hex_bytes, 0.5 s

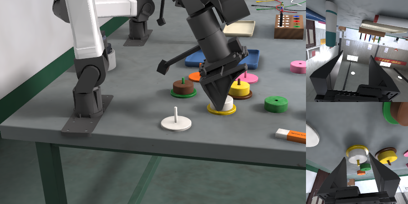R 126 419 940, 42 90 -9, 21 0 98, 66. L 137 335 1529, 93 22 -31, 32 -2 95, 75. Camera 443, -2 41 91, 100 5 0

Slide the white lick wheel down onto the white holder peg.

80B80081080180B7FF61D800800800800800800000
